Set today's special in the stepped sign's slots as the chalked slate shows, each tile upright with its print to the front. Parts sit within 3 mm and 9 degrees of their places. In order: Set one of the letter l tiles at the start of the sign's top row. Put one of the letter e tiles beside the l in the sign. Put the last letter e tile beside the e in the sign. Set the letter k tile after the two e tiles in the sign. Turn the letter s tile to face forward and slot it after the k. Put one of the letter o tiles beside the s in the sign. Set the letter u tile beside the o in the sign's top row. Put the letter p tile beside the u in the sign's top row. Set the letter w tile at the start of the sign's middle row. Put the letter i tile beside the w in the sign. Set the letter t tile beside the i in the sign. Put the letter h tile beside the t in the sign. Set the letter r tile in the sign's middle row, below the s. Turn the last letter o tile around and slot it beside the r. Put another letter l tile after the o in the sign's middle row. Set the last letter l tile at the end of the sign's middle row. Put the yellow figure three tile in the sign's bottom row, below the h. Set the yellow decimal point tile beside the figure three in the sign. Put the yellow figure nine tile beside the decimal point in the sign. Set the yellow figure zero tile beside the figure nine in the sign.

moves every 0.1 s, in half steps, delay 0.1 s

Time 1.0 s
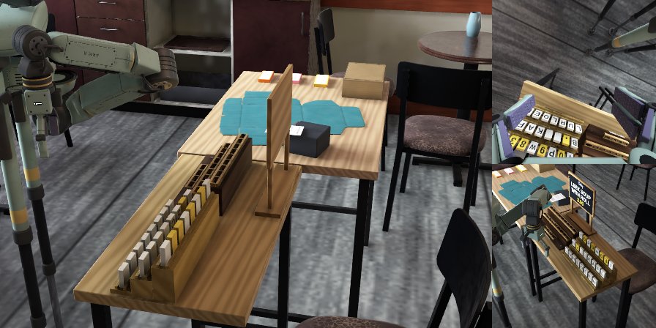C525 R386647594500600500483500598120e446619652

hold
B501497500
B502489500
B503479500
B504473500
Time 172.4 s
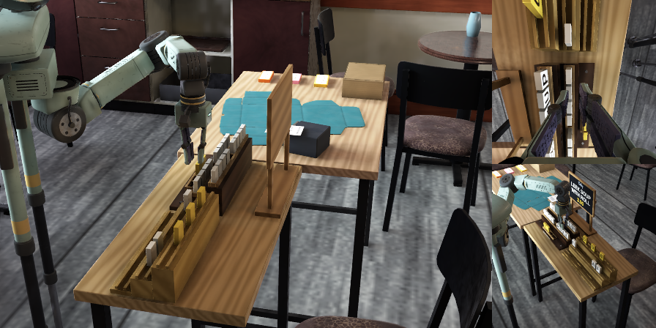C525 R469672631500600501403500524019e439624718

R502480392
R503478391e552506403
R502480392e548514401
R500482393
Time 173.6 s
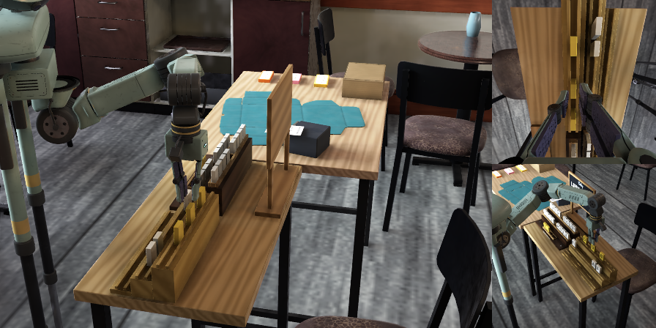C525 R470668574500600501403500524019e456621661

R501512502
hold
hold
hold
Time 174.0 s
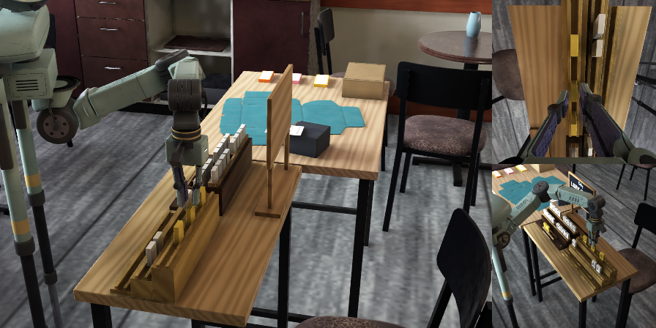C525 R470670574500600500403500524019e457623662

R500510500
R500518500
R500526500
R500526500
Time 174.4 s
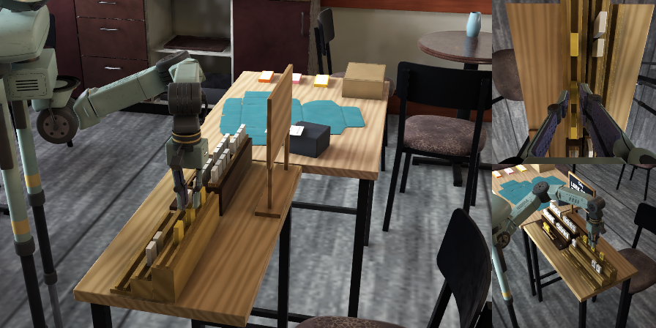C525 R470673574500600500403500524019e457623662

R500520500
R500512500
R500506500
hold
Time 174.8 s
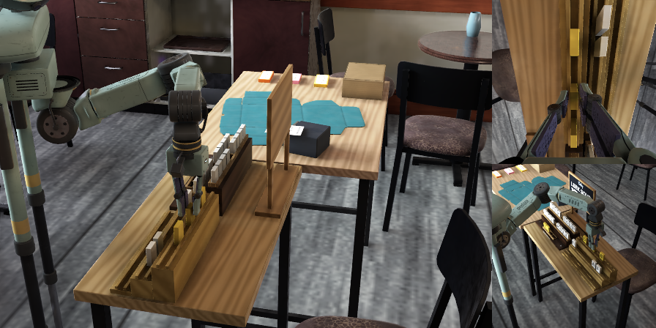C525 R470677574500600500403500524019e458625663

hold
R500500500500500500491
hold
hold
hold
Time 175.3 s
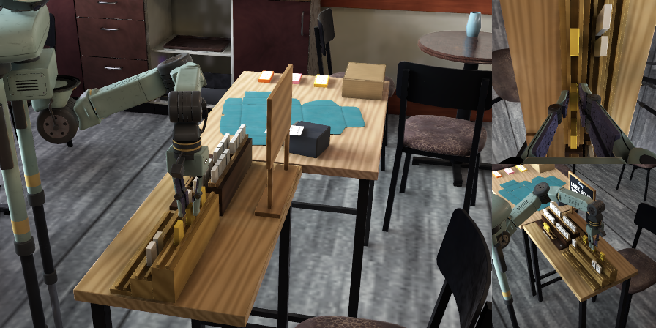C525 R470677574500600500403500524014e458626663

hold
hold
R500498500500500500497
hold
hold
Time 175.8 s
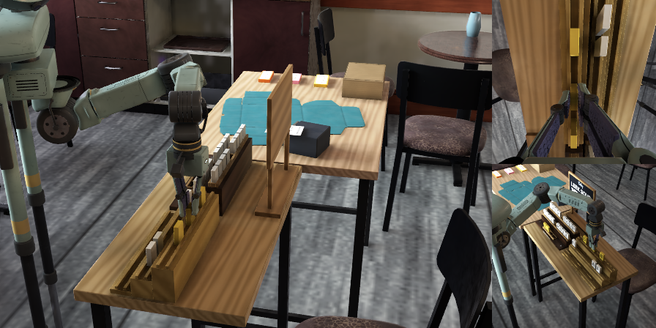C525 R470677574500600500403500524012e458626663

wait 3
R500490500
R498478501
R498462504
R500452510
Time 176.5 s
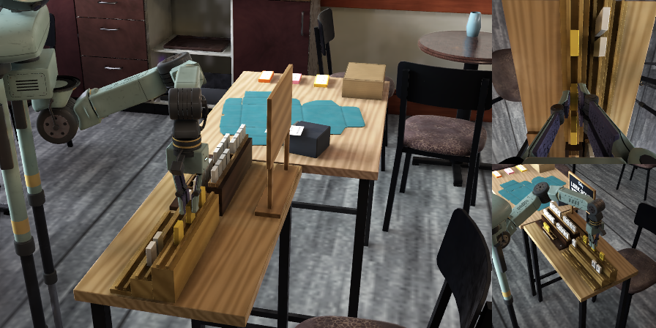C525 R470674574500600500403500524012e458624663

R501446533
R497450559
R496470583
R496494599
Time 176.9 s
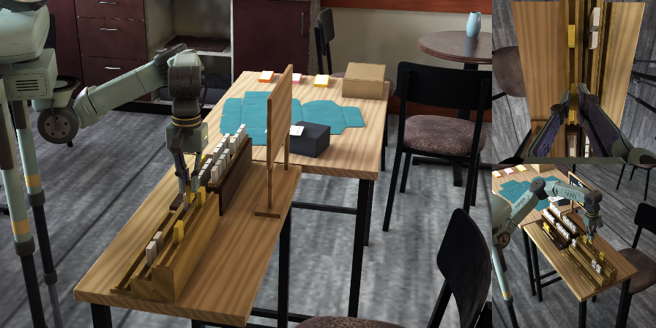C525 R469663581500600500403500524012e456619669

R497510606
R497520606
R496524605
R496526602
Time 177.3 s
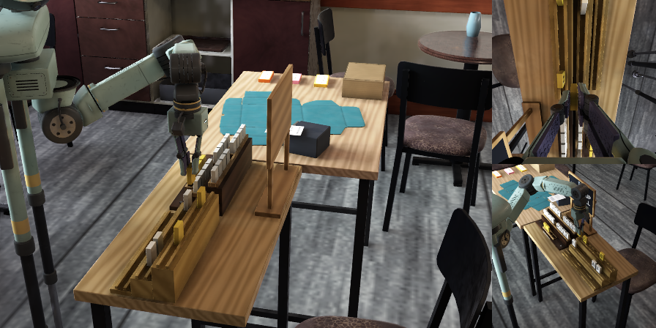C525 R469664603501600500403501524012e452621691

R496526605
R496526605
R497524603
R497526603
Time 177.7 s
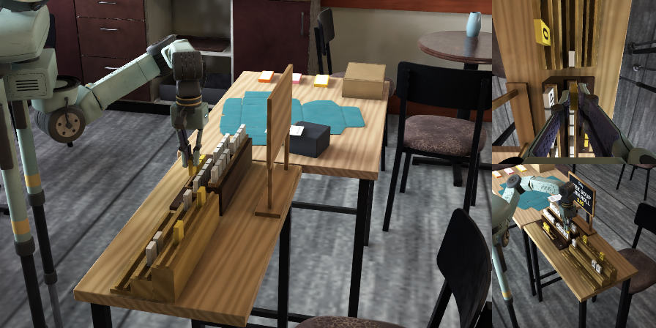C525 R467670626500600500403501524012e444626712

R496528602
R496530599
R497536591e430510566
R497542578e435504553
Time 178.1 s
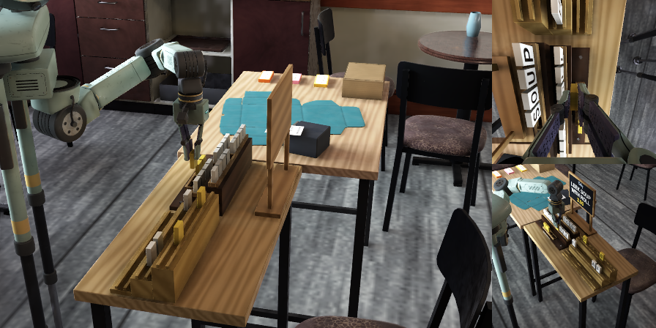C525 R467676648500600500403500524012e432634730

R497544557e457518538
R498546533e476524525
R500538516
R501526504
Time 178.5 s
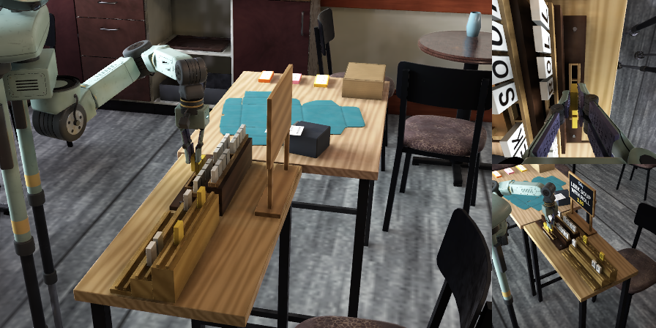C525 R466686661500600500403500524012e421637739

R500518500
R500512500
hold
hold
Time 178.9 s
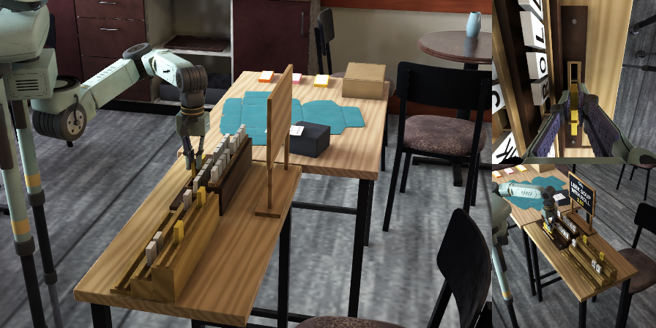C525 R466690662500600500403500524012e421639739

hold
R500504500
R499510498
R499514498
R500516500
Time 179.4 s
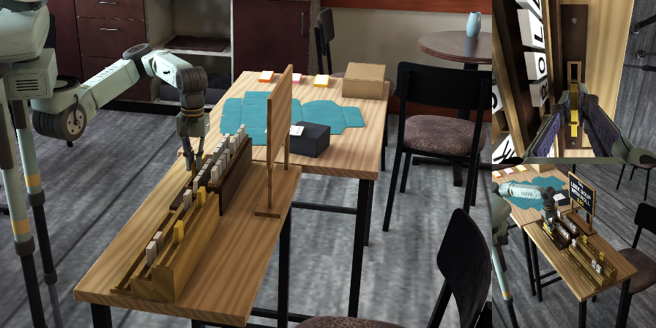C525 R466691662500600500403500524012e421639739

R501516502
R500514500
hold
R500502500
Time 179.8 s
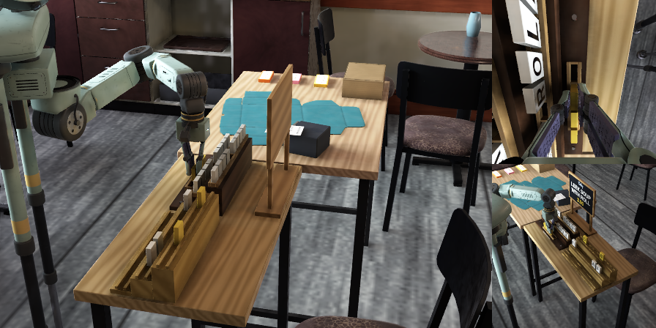C525 R466694662500600500403500524012e421641740

hold
hold
R500500500500500500507
hold
hold
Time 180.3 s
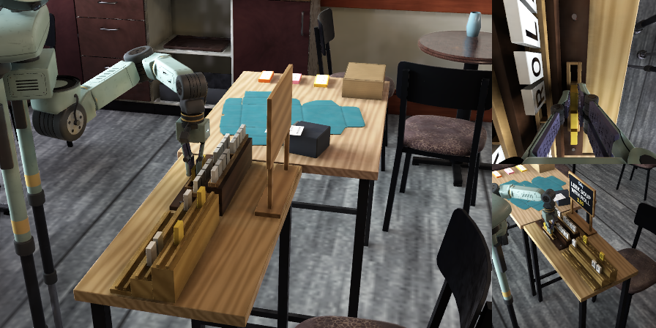C525 R466695662500600500403500524012e421641740

hold
hold
hold
R500490500
R500478500
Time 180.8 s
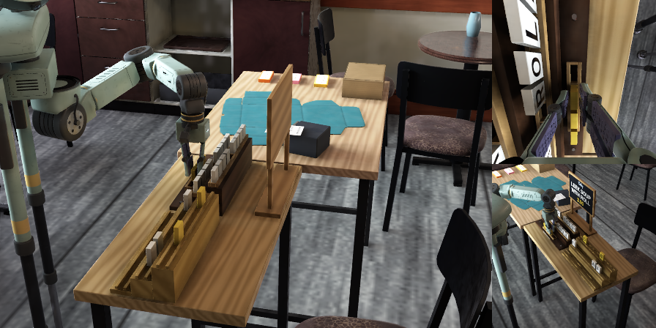C525 R466695662500600500403500524019e421641740

R501462494
R503450487
R504442468
R507440445
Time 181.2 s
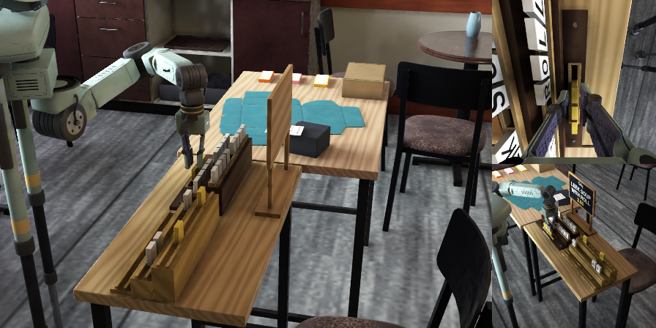C525 R466687660500600500403500524019e422637738

R509446423
R511454410
R513464403
R512470399
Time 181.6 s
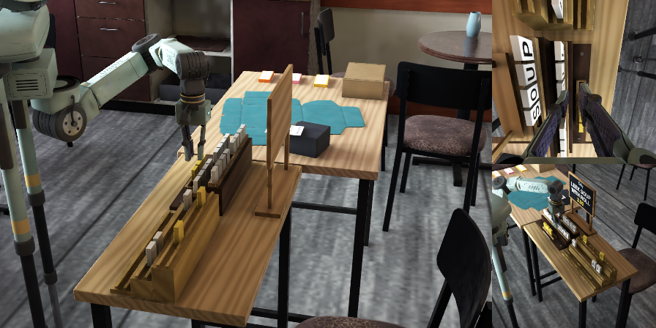C525 R468675645500600500403500524019e433628726

R513472396
R512472399
R512474399
R514474398
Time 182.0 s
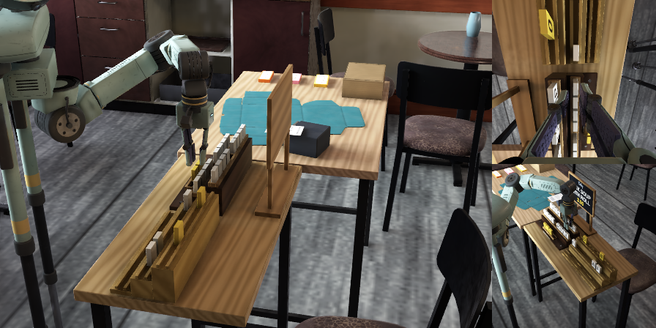C525 R471669625500600501403499524019e445621707

R512482405
R511490413e532508419
R510504430e532530435
R508518450e524530454
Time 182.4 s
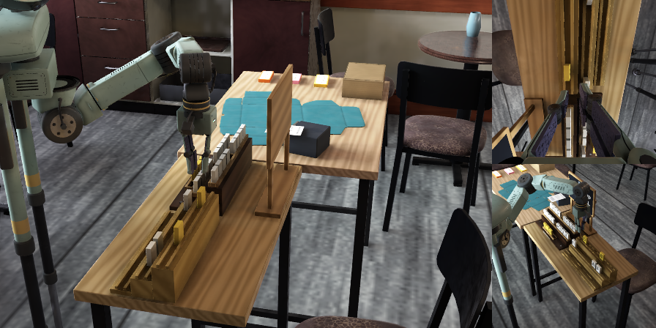C525 R474664601500600501403499524019e452619687

R505524475
R501524492
R500520500
R501514502
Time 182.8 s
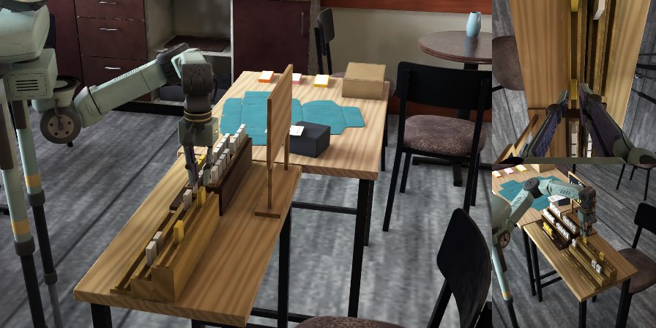C525 R475668594500600500403500524019e456624681

hold
hold
hold
R500508500
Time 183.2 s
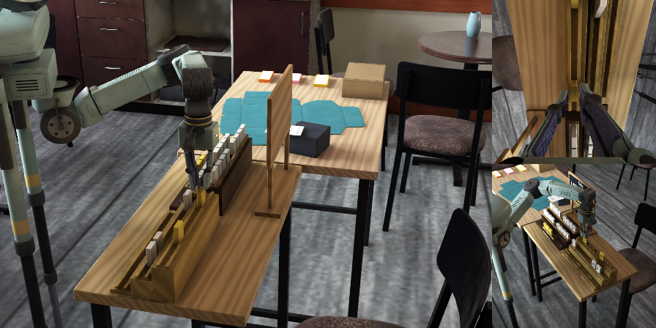C525 R475670594500600500403500524019e456625681

R500518500
R500526500
R500528500
R500520500
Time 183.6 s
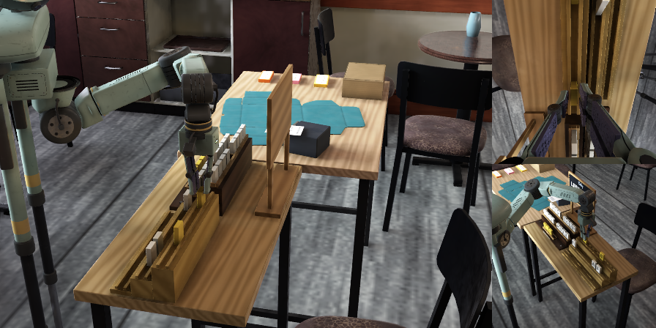C525 R475674594500600500403500524019e457626682

R500512500
hold
hold
R500500500500500500491
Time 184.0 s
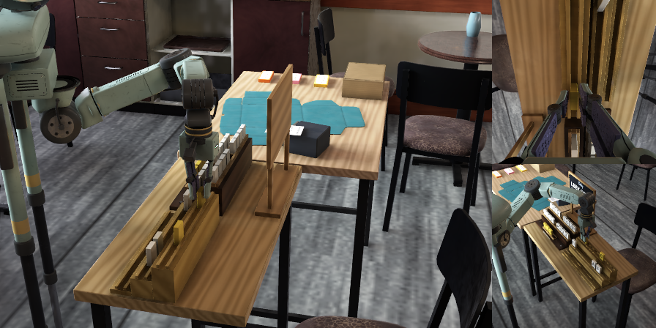C525 R475677594500600500403500524019e457627682

hold
hold
hold
hold
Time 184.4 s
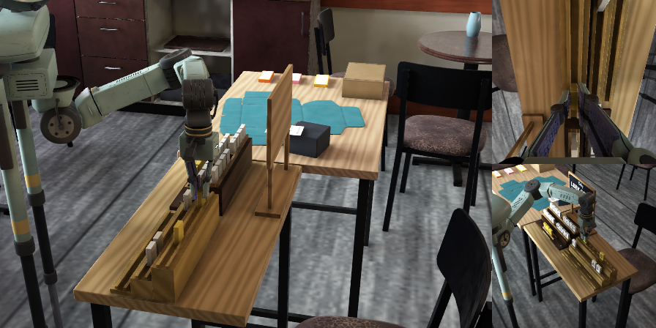C525 R475677594500600500403500524012e457627682

hold
R500488500500500500497
R498476501
R498464510
R496460527
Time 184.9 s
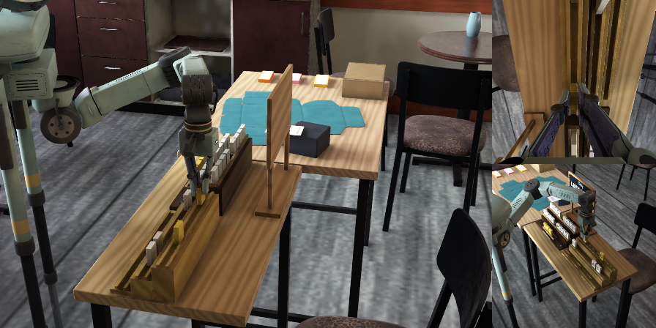C525 R475673595500600500403500524012e457626682

R491468555
R485482580
R482498598
R482510603
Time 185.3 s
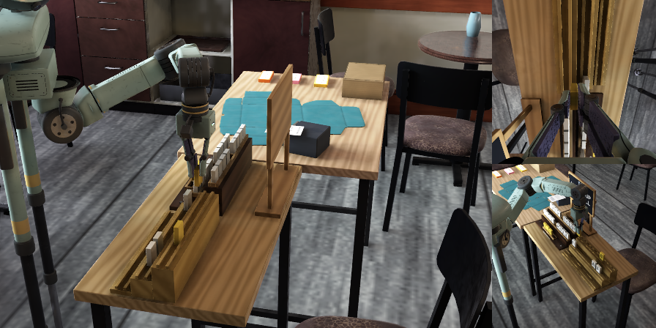C525 R473668606500600500403500524012e453624692

R481518606
R480522607
R480526605
R480532605
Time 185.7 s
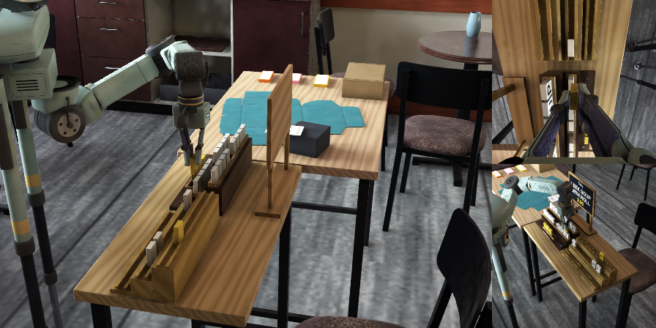C525 R468671631501600500403501524012e444628713

R483540592
R487548578
R491554555
R494552531
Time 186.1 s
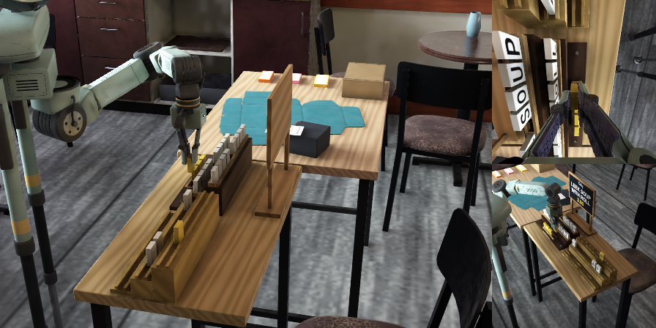C525 R464681650500600500403500524012e431636731

R497542513
R500530503
R500520500
R500512500
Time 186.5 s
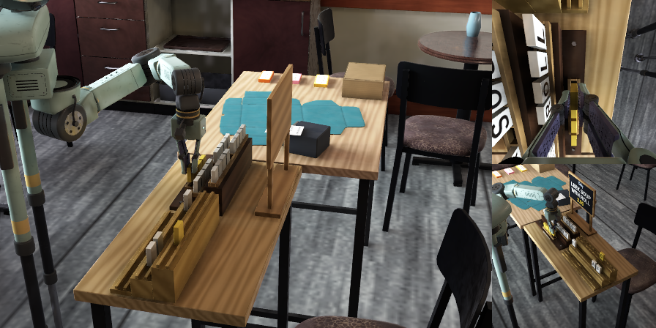C525 R464689653500600500403500524012e429641735

R500506500
hold
hold
R500504500
R500508500
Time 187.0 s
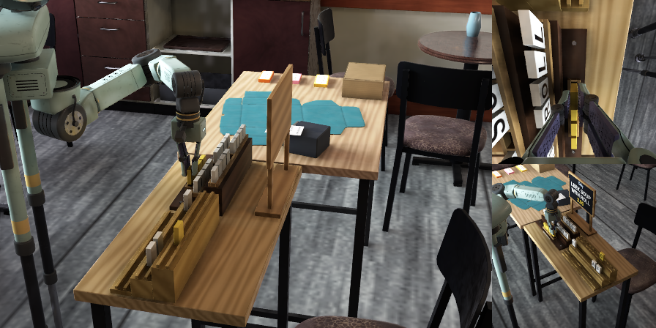C525 R464690653500600500403500524012e429642735

R500514500
R500516500
R500514500
R500512500
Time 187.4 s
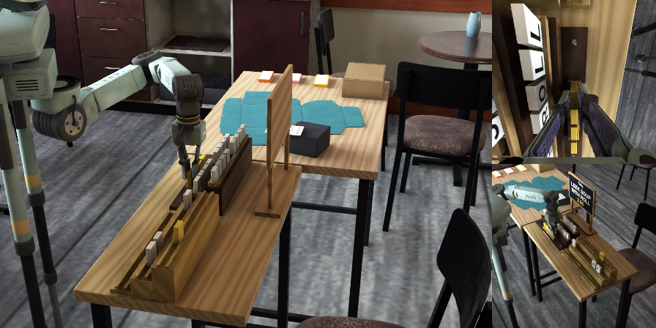C525 R464693653500600500403500524012e429643735

R500508500
hold
hold
R500500500500500500507
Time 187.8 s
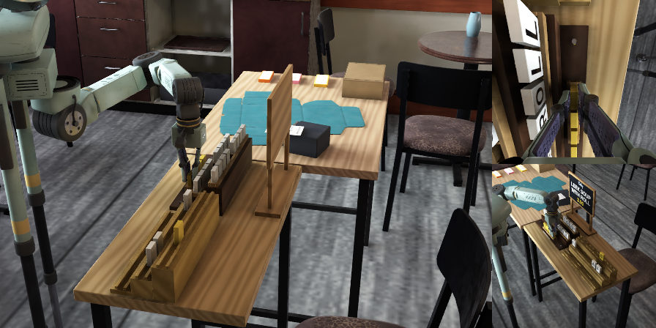C525 R464695653500600500403500524012e429644735

hold
hold
hold
hold
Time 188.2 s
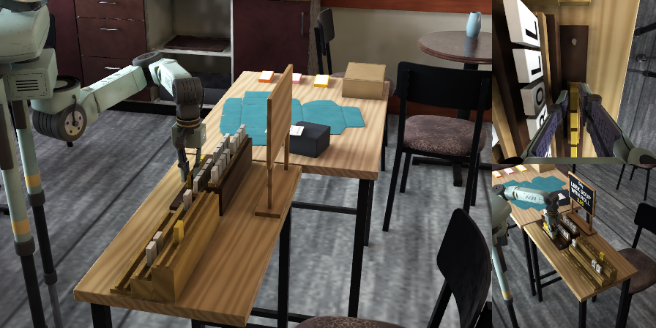C525 R464695653500600500403500524019e429644735

hold
R500492500
R498480501
R497468503
R492458506
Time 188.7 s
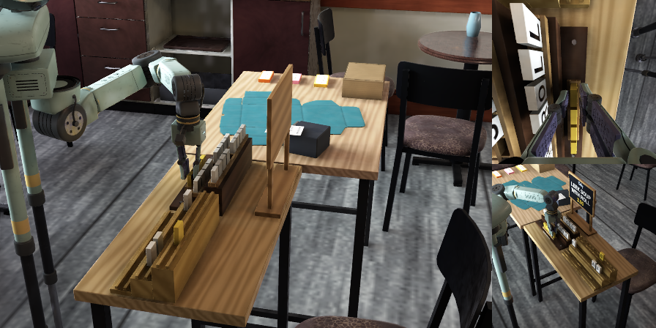C525 R464692653500600500403500524019e429643735

R480450519
R466444531500500500540e450450521
R452446539500500500540e433450529
R446448545500500500540e431474533
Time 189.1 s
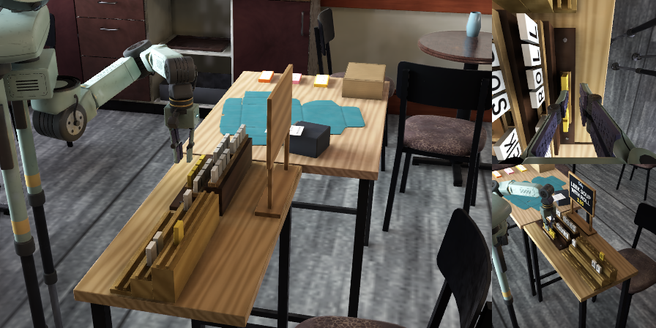C525 R458681658500600500403500524021e422636738

R447454546498500501536
R452462542e432482525
R460468536e430466516
R469474525501500502500e446474511
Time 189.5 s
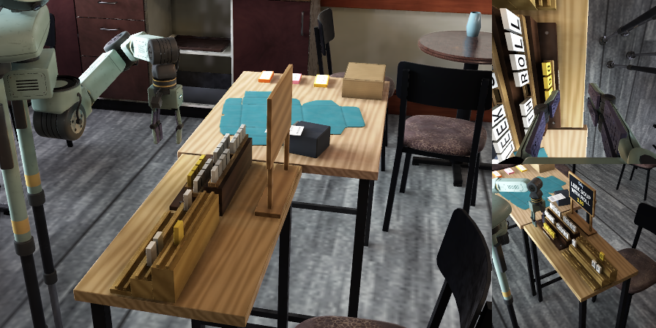C525 R447671667501600499403501524053e407632745

R478482518
R487490513
R494494508
hold
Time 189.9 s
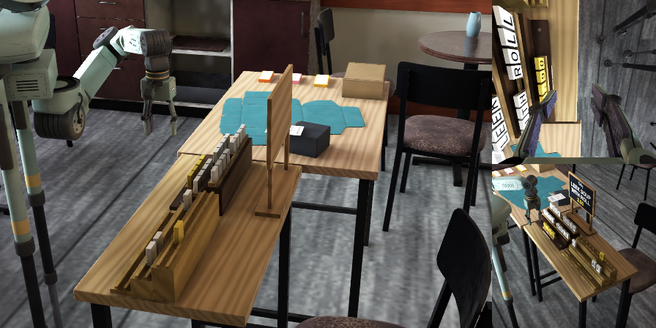C525 R443667671500600500403500524060e398629746

hold
hold
hold
hold
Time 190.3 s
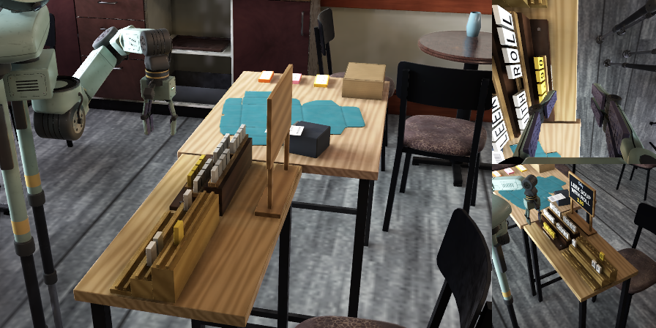C525 R442667671500600500403500524060e398629747

hold
hold
hold
hold
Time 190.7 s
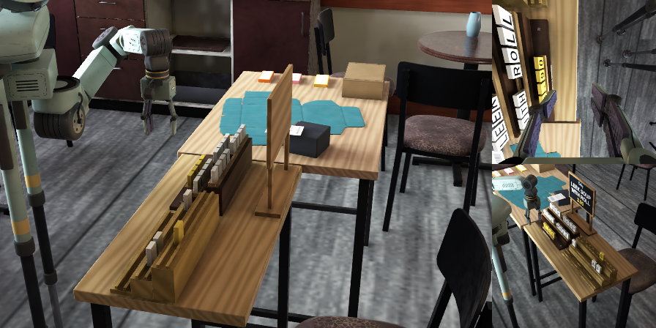C525 R442667671500600500403500524060e398629747

done
